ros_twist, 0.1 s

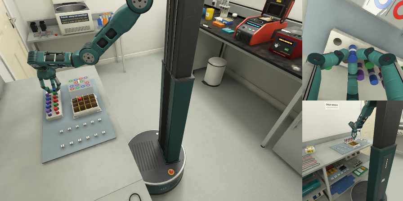R 590 -162 72, 0 0 -100, -10 100 0, 15, tips 0 -16 153, 14 8 153, -13 8 153. Base. Camera 238 793 705, -19 -73 -65, -97 25 0

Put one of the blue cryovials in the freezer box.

twist: {linear: {x: -0.001, y: 0.001, z: 0.018}, angular: {x: 0.00, y: 0.00, z: 0.00}}
gripper: {position: 0.000}
thumb: {thumb_x: 0.000, thumb_y: 0.019, thumb_z: -0.016}
index: {index_x: -0.031, index_y: -0.021, index_z: -0.017}
middle: {middle_x: 0.033, middle_y: -0.022, middle_z: -0.016}
cmd_vel: {linear: {x: 0.000, y: 0.000}, angular: {z: 0.00}}
